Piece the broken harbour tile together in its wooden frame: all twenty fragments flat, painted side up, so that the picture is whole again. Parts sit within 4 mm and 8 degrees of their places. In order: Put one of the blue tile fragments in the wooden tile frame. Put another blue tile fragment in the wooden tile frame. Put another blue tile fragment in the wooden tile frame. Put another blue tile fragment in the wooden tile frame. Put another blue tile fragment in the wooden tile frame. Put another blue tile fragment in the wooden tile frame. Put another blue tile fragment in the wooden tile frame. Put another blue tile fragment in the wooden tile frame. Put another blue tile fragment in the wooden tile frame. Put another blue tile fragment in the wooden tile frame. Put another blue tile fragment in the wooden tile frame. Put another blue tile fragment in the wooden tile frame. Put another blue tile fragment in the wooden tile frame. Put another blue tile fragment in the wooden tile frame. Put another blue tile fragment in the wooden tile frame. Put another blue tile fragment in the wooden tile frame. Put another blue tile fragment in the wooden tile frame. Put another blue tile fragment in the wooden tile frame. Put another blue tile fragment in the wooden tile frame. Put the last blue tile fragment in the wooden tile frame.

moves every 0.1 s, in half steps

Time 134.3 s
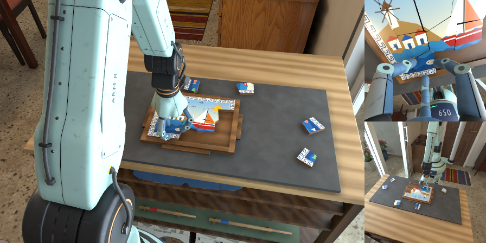C549 R480667396500600500552500415041t500470646i524514646m477514646e471528355

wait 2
Rt500503499i497498499m503498499
R500498500t500499500i501500500m499500500
Rt500496501i506503501m494503501
R500496500t500494501i507504501m492504501
R500488500i506503501
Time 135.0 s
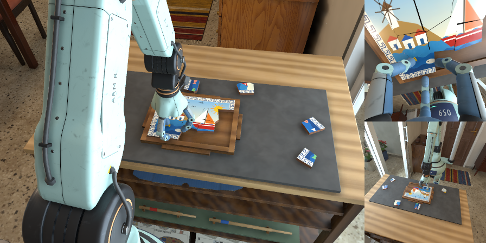C549 R480667396500600500552500415049t500467647i528516646m472516647e471527355

R499478499500498500500
R484470499500490500500m499501500
R466468501500480500500
R441480505500464500500
R418494505499446501500
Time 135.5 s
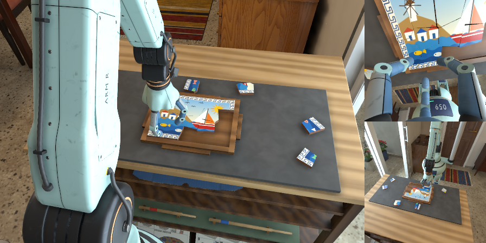C549 R473660396501600500565500424055t500464647i531518647m469518647e466523350

R398500509499434501500
R384500509500426500500
R381500509500422500500
R383500508500422503500
R397506508500434503500
